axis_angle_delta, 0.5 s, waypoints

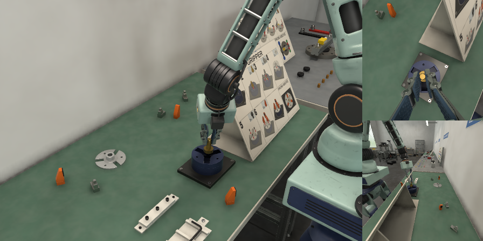R 390 48 970, 29 -28 -92, -71 -71 0, 14. Base. Camera -88 747 1573, 54 -64 -54, -76 -65 0

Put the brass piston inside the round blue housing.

position: 0.1 0.1 -0.7; gripper: 0.0
